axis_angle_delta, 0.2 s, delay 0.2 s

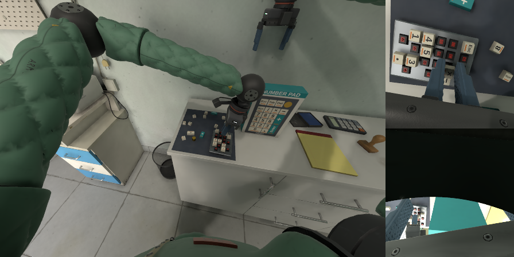R 741 -406 326, 0 0 -100, 0 -100 0, 110. L 519 -193 64, 8 20 -98, 93 -36 0, 15. Camera 143 -15 465, 71 -7 -70, -11 -99 0

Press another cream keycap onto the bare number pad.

right position: -0.1 -0.1 0.0; rotation: 0.55 0.77 -0.31 0.1
left position: 0.0 0.0 -0.9; rotation: -0.12 0.38 -0.92 0.1; gripper: 1.0
